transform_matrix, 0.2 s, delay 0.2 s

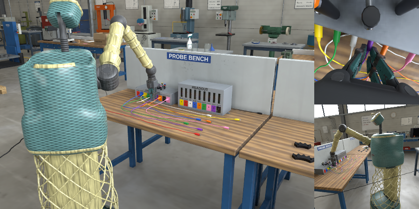R 691 -545 63, 5 -6 -100, -67 -74 1, 13. Base. Camera -1618 -339 774, 94 -10 -32, -11 -99 -2
matrix: 0.737 -0.673 0.053 0.691 -0.671 -0.739 -0.061 -0.545 0.081 0.010 -0.997 0.063; gripper: 0.013
base: 0.000 0.000 0.000

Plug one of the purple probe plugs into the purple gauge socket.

matrix: 0.738 -0.673 0.051 0.690 -0.670 -0.740 -0.060 -0.544 0.078 0.009 -0.997 0.063; gripper: 0.024
